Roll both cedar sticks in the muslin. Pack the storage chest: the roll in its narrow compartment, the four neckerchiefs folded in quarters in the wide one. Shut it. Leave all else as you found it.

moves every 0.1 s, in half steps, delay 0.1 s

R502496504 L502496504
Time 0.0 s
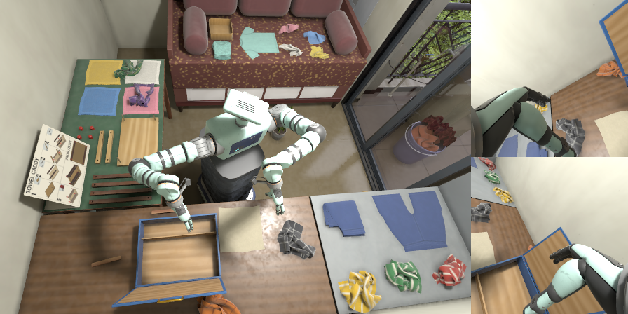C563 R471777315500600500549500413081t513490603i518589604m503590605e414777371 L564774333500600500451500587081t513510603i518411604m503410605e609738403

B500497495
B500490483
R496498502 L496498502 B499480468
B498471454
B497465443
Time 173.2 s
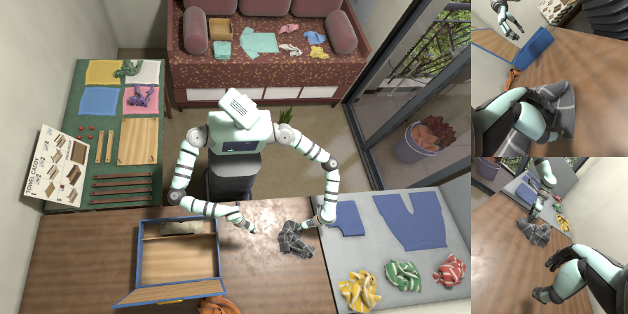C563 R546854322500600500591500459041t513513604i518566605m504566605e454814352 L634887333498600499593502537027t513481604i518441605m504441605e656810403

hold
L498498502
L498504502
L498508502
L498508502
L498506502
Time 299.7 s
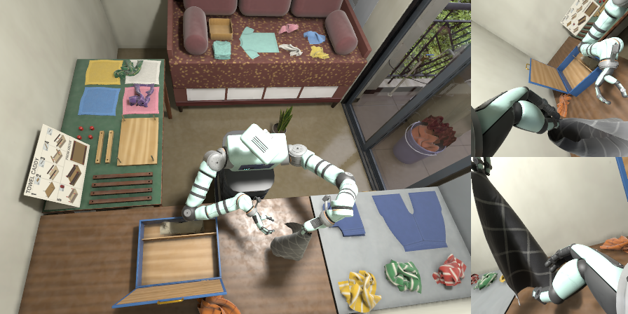C563 R577838323593535492492500400041t513513604i518566605m503565605e469847341 L598777304502598483593504535000t512467605i520458605m504456606e655777364

R526490509503500522500e551494481
R533488512502500528500e567490476
R535488512502500530500e574484474
R535490514502500530500e572470474
R535492512502500530500
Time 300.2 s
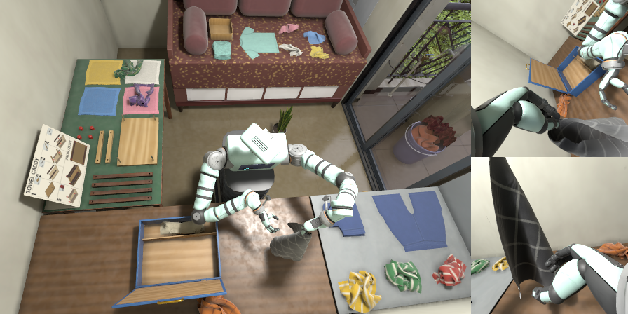C563 R585837325582557494492500400041t513513604i518566605m503565605e488842334 L598777304502598483593504535000t512467605i520458605m504456606e655777364

R537494512500498528500
R540508510501498520500
R540524504
R534528502500500502500
R526524501
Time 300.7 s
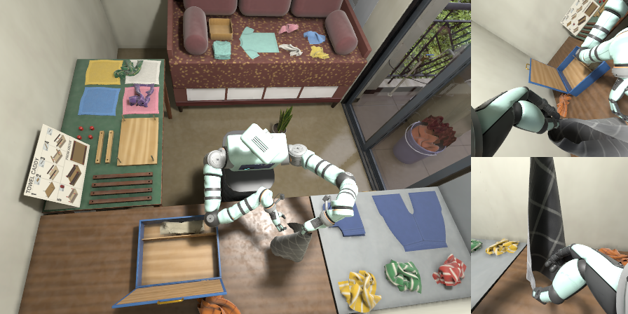C563 R595840327571571495493500400041t513513604i518566605m503565605e500837331 L599777304502598483593504535000t512467605i520458605m504456606e655777364

R518518501
R512510501
R504504502
hold
R498496502
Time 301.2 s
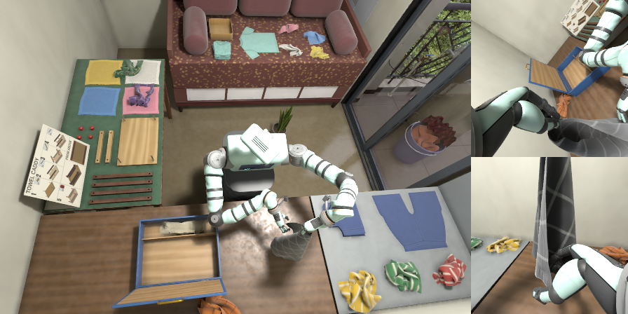C563 R600845326570571495493500400041t513513604i518566605m503565605e504840332 L599777304502598483593504535000t512467605i520458605m504456606e655777364

hold
hold
hold
R496496502
R494496502
hold
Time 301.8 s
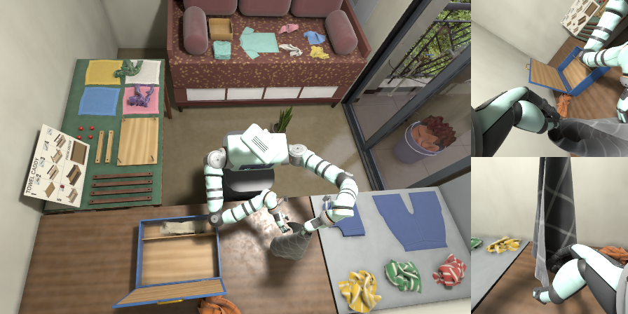C563 R600845326570571495493500400041t513513604i518566605m503565605e504840332 L599777304502598483593504535000t512467605i520458605m504456606e655777364

hold
hold
hold
hold
hold
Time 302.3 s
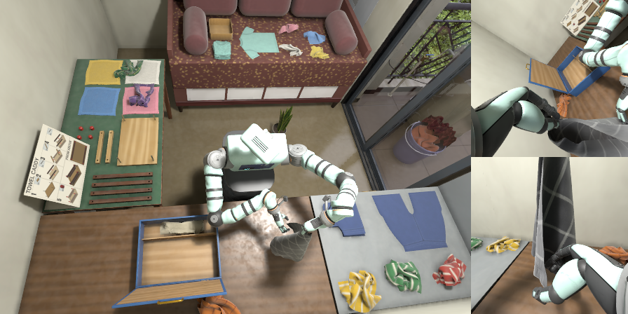C563 R599845326570571495493500400041t513513604i518566605m503565605e504840332 L599777304502598483593504535000t512467605i520458605m504456606e655777364

hold
hold
hold
hold
hold
R506496500t500504500i500497500m500497500
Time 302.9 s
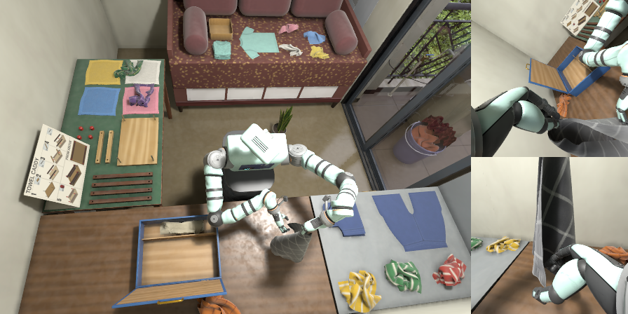C563 R599845326570571495493500400041t513513604i518566605m503565605e504840332 L599777304502598483593504535000t512467605i520458605m504456606e655777364

R516494499t500505500i500495500m500495500
R518492501i500495500m500495500
R514494501t500504500i500495500m500495500
Rt500504500i500495500m500495500
R500496502i500495500m500495500
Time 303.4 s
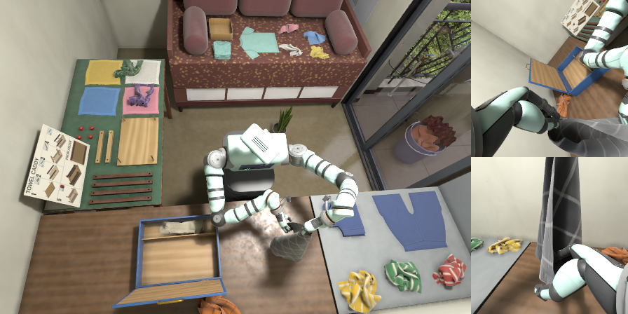C563 R603844326570571495493500400028t513519604i518559605m503558605e507839332 L599777304502598483593504535000t512467605i520458605m504456606e655777364

Rt500504500i500495500m500495500
Rt499504500i500495500m500495500
Rt499504500i500495500m500495500
Rt500504500i500495500m500495500
Rt500504500i500494500m500495500
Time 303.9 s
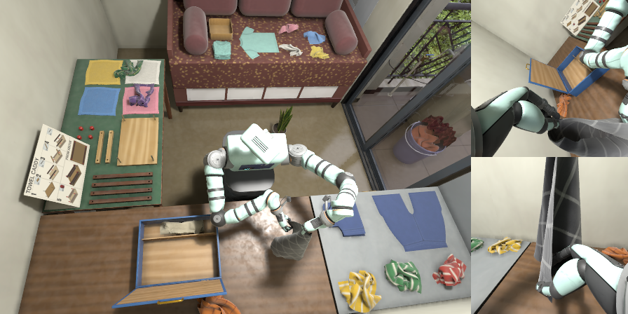C563 R603844326570571495493500400016t512523604i518552605m503551605e507839332 L599777304502598483593504535000t512467605i520458605m504456606e655777364

Rt500504500i500494500m500495500
Rt500504500i500494500m500495500
Rt500505500i500494500m500494500
Rt500505500i500494499m500494500
Rt500505500i500494498m500494499
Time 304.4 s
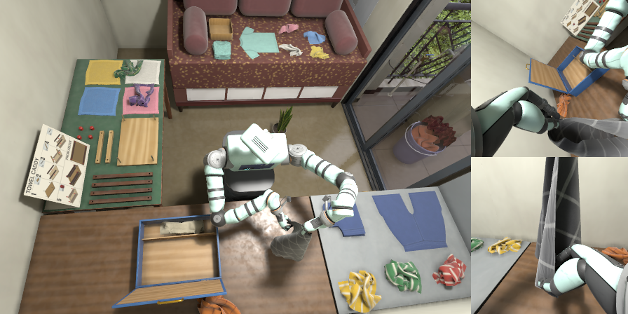C563 R603844326570571495493500400002t513529604i518544606m503543606e507839332 L599777304502598483593504535000t512467605i520458605m504456606e655777364

Rt500505500i500495498m500495499
Rt500506500
Rt500507498i499497499
Rt501514495i499492497m501494497
Rt502520492i498488495m501491496
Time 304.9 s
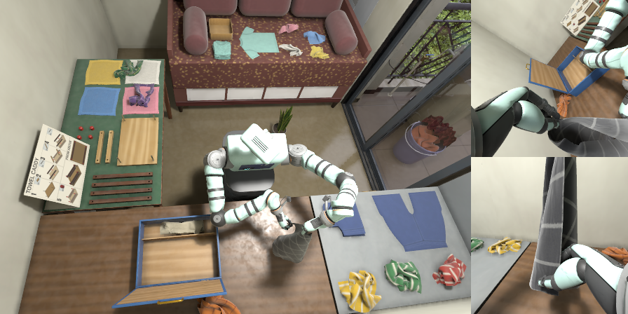C563 R603844326570571495493500400000t513530606i518542605m503541606e507839332 L599777304502598483593504535000t512467605i520458605m504456606e655777364

Rt502520492i498488495
hold
Rt501519493
hold
hold
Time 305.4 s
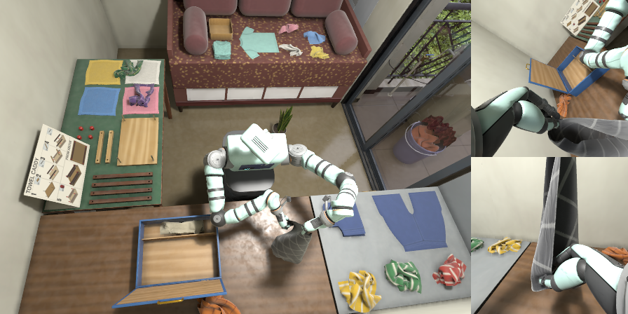C563 R603844326570571495493500400000t513533605i521539605m502537605e507839332 L599777304502598483593504535000t512467605i520458605m504456606e655777364

hold
hold
hold
hold
hold
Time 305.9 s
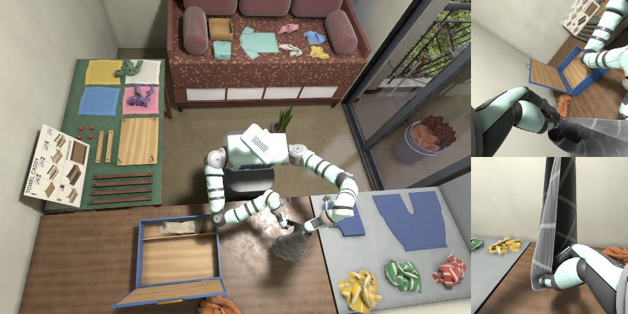C563 R603844326570571495493500400000t513533605i522539605m502537605e507839332 L599777304502598483593504535000t512467605i520458605m504456606e655777364

hold
hold
hold
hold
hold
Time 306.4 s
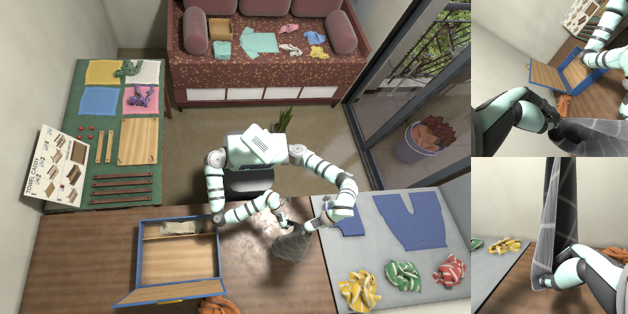C563 R603844326570571495493500400000t513533605i522539605m502537605e507839332 L599777304502598483593504535000t512467605i520458605m504456606e655777364

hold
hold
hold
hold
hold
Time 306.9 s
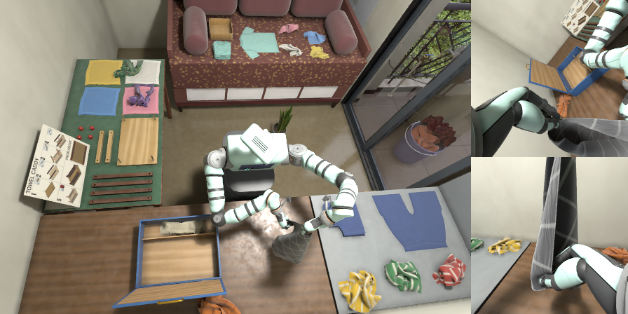C563 R603844326570571495493500400000t513533605i522539605m502537605e507839332 L599777304502598483593504535000t512467605i520458605m504456606e655777364

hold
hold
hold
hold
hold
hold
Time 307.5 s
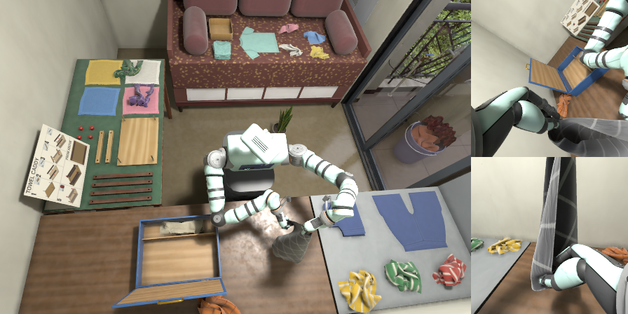C563 R603844326570571495493500400000t513533605i522539605m502537605e507839332 L599777304502598483593504535000t512467605i520458605m504456606e655777364

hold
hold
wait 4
R486496505498498504500 L502498506500496502500
R470494506496496508500 L507498510500492502500
R454494507495494510500 L511498515500488502500
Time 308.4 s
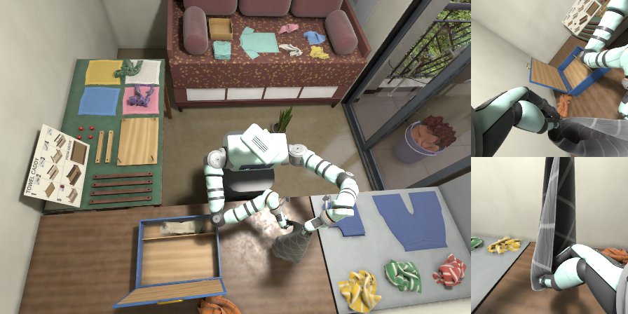C563 R601844326569572495494499400000t513533605i522539605m502537605e506839332 L599777304502598483593505537000t512467605i520458605m504456606e656778364

R442494507495490514500e446484493 L515500519500484504500
R438492507493488516500e442478493 L517502519502482504500
R438486505493490516500 L517504519502480504500
R438482503493490516500 L517506519502480504500
R440480503493488518500 L519508519500480506500
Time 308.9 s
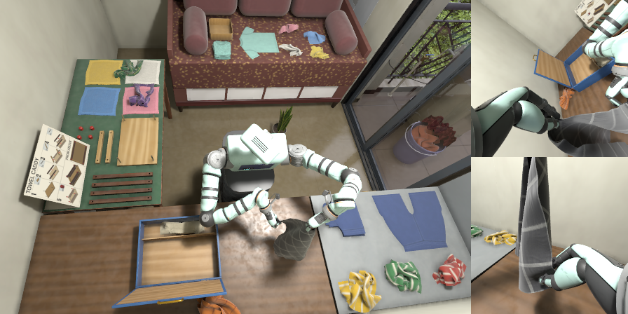C563 R585842327560580496503492400000t513534605i522539605m502537605e493834331 L604779309501599483585508552000t512467605i520458605m504456606e663779370

R440478501493488518500 L519510521500480506500
R442472501493488518500 L519512521502480504500
R444468499493488518500 L521516521502480504500
R446466495491488520500 L521518521502478506500
R450460495491488520500 L523522521502478506500
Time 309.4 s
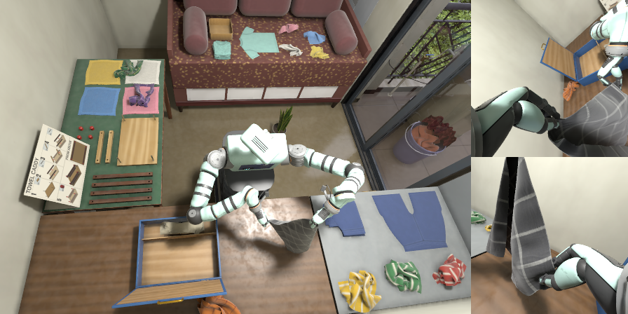C563 R569836326546588496517487402000t513534605i522539605m502537605e478825332 L610783314499599484572512568000t512467605i520458605m504456606e671781379

R452456493491486520500 L525526523500476506500
R458452492491486522500 L525532525500476506500
R464448492491486522500 L525536525502474506500
R472446490491486522500e492464506 L527540525502474506500
R481444489491484524500 L527544525502474506500
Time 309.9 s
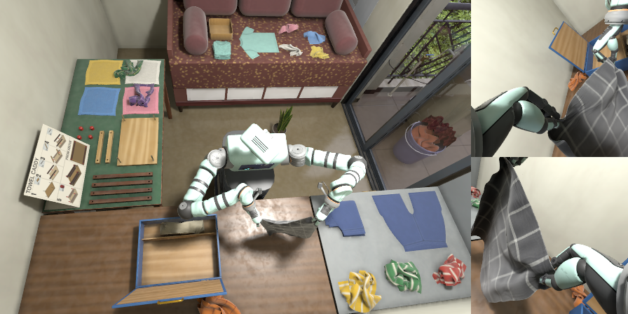C563 R557824324529595492532482407000t513534605i522539605m502538606e468813335 L617793320497599483553516583000t512467605i520458605m504456606e679784390

R491444487489484523500 L527546525502474506500
R499448490489486519500 L525546523502476506500
R504458492493490516500 L521540521502480504500
R506466494493492514500 L515532517502484502500
R504476496495494510500 L509522511500488502500
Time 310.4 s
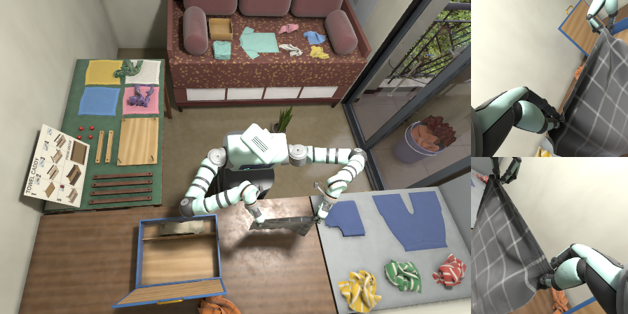C563 R556811320512598487547483414000t512535605i522539605m502538606e471802335 L624806326495598483532517593000t512467605i520458605m504456606e684788403

R502484498498496506500t502517493 L506512506500492502500
R500492500498498502500 L502504506
hold
L498496502
hold
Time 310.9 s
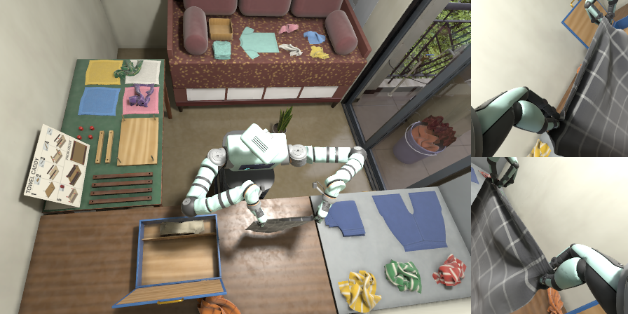C563 R556809320508599485550483415000t512535605i522539605m502538606e473799334 L625809327495598483527518595000t512467605i520458605m504456606e685789407

R498496502
hold
hold
hold
hold
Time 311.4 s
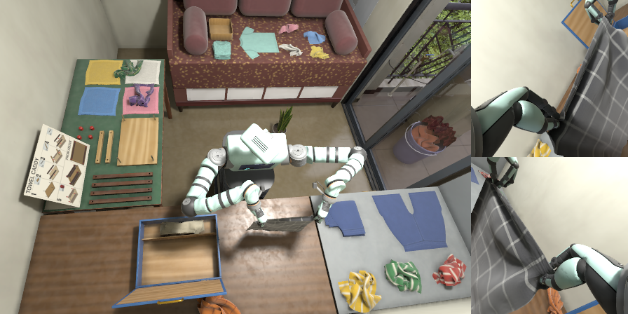C563 R556809319509599485550483415000t512535605i522539605m502538606e473799334 L625809327495598483527518595000t512467605i520458605m504456606e685789407

hold
hold
hold
hold
hold
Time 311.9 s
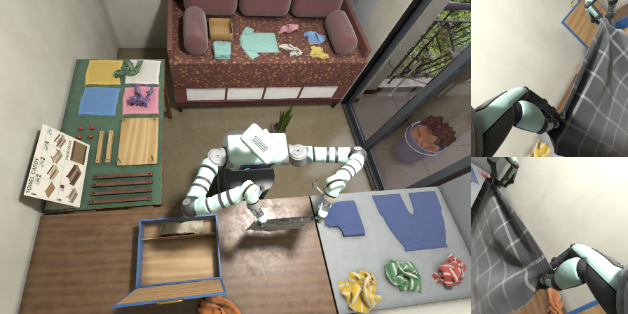C563 R556809319509599485550483415000t512535605i522539605m502538606e473799334 L625809327495598483528518595000t512467605i520458605m504456606e685789407

hold
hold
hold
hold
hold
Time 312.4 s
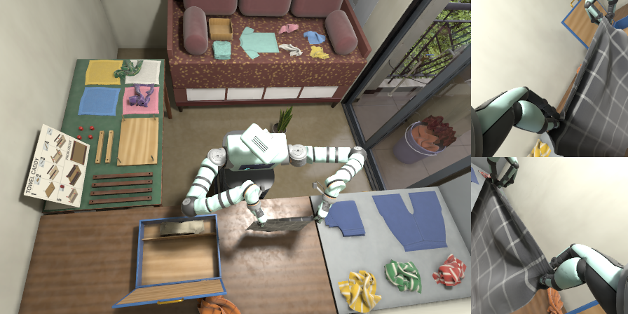C563 R556809319509599485550483415000t512535605i522539605m502538606e473799335 L625809327495598483528518595000t512467605i520458605m504456606e685789407

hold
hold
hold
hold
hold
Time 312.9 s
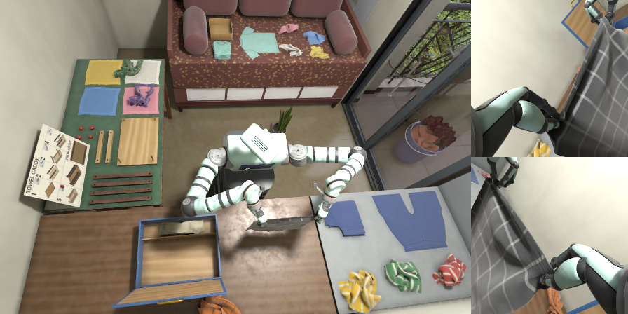C563 R556809319509599485550483415000t512535605i522539605m502538606e473799335 L625809327495598483528518595000t512467605i520458605m504456606e685789407

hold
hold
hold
R498510502 L498510502
R498524500e500530494 L498524498
R498536492 L501536490
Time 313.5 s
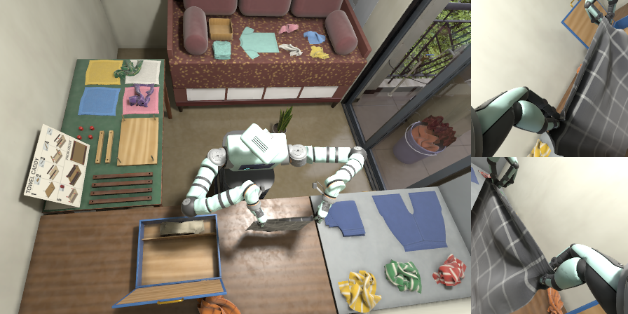C563 R556810319509599485550483415000t512535605i522539605m502538606e473800334 L625810327495598483527518595000t512467605i520458605m504456606e685789407

R499544480 L501542482
R502542468 L502542470
R502538460 L502538460
R502536458 L504536458
R502536458 L504536458
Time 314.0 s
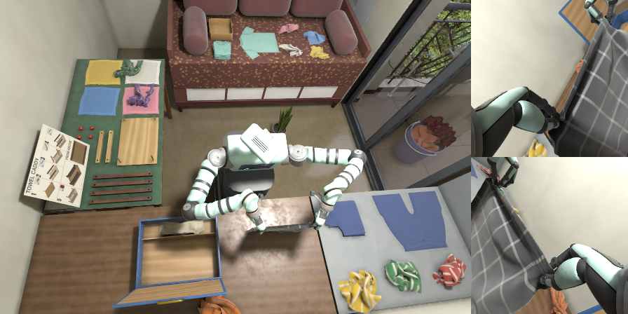C563 R557821312509599485550483415000t512535605i522539605m502538606e473812333 L626821319495598484528517595000t512467605i520458605m504456606e685792403

R502536458e510556499 L502536458e494508462
R502536458 L502536456
R502536456 L504534456
R502536456 L504536456
R502536456 L504536456
